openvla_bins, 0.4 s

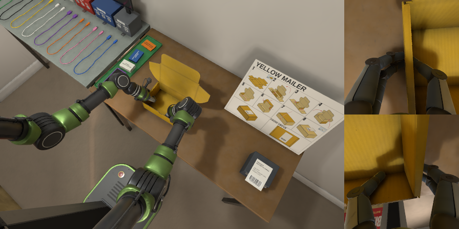R 31 50 980, 9 47 88, 82 46 -33, 72, tips 0 -45 146, 12 44 147, -12 44 147. L -120 -107 1048, 26 -3 97, 74 64 -18, 4, tips 0 22 144, 12 -1 140, -12 3 145. Base. Camera 1757, -2 -38 -93

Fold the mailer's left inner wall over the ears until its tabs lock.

121 133 126 129 131 137 147 128 128 128 128 128 128 128 128 128 127 129 128 127 124 117 1 128 128 128 128 128 128 128 127 130 128 128 128
